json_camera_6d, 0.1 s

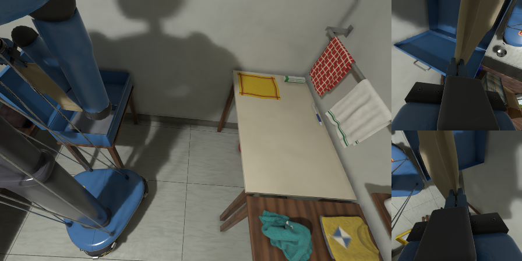R -597 -284 885, -8 14 99, 8 -99 15, 9. L -778 -301 874, -12 14 98, -8 99 -15, 8. Base. Camera 1215, 10 -58 -81
{"right": {"position": [-0.597, -0.284, 0.885], "rotation": [-0.994, -0.088, -0.065, 0.078, -0.986, 0.150], "gripper": 0.009}, "left": {"position": [-0.778, -0.301, 0.874], "rotation": [0.989, 0.098, 0.112, -0.081, 0.985, -0.150], "gripper": 0.008}, "base": [0.000, 0.000, 0.000]}

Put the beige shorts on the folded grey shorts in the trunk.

{"right": {"position": [-0.596, -0.283, 0.885], "rotation": [-0.994, -0.087, -0.063, 0.077, -0.986, 0.147], "gripper": 0.000}, "left": {"position": [-0.778, -0.300, 0.874], "rotation": [0.989, 0.098, 0.114, -0.081, 0.986, -0.148], "gripper": 0.006}, "base": [0.000, 0.000, 0.000]}
